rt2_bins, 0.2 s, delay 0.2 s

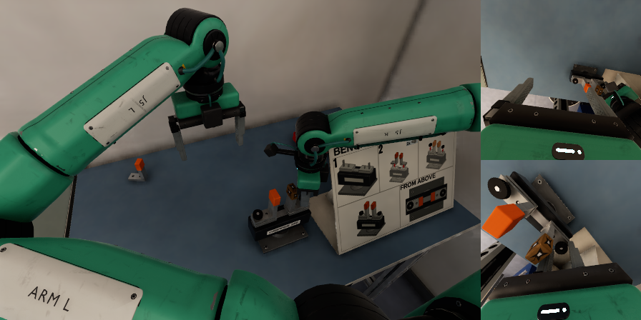R 458 237 125, 0 -7 -100, 100 -3 0, 30. L 409 456 317, 0 -1 -100, 50 -87 1, 110. Base. Camera 40 334 648, 71 12 -70, 15 -99 -2

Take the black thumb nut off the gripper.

0 128 128 128 128 128 126 185 128 128 128 128 128 128 0 128 128 128
